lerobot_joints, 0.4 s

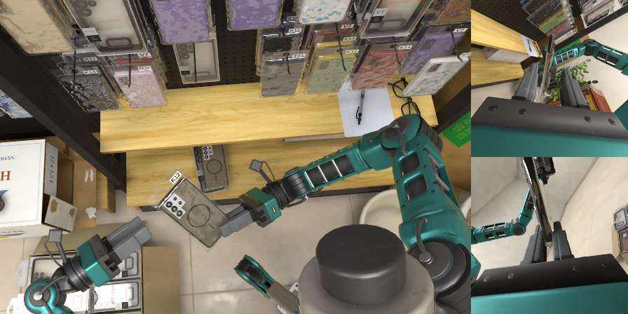R joints 36 51 -98 81 -152 -62 68, 354 -126 609, 30 94 15, 60 -7 -79, 16. L joints 33 11 -27 63 -73 84 -42, 469 -9 703, -20 -97 -11, -67 6 74, 38. Torso joints 17. Camera 250 -51 1554, 19 -22 -96, -76 -64 -1
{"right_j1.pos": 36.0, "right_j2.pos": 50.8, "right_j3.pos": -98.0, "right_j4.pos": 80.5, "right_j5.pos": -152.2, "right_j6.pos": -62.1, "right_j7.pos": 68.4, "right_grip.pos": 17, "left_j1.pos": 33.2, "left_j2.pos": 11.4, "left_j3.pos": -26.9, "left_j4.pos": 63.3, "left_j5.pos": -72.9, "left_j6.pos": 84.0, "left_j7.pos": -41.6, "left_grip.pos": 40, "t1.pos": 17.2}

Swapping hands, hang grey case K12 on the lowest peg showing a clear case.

{"right_j1.pos": 36.0, "right_j2.pos": 50.8, "right_j3.pos": -98.0, "right_j4.pos": 80.5, "right_j5.pos": -152.2, "right_j6.pos": -62.1, "right_j7.pos": 68.4, "right_grip.pos": 7, "left_j1.pos": 32.7, "left_j2.pos": 8.3, "left_j3.pos": -28.8, "left_j4.pos": 62.8, "left_j5.pos": -74.2, "left_j6.pos": 81.0, "left_j7.pos": -41.7, "left_grip.pos": 40, "t1.pos": 17.2}
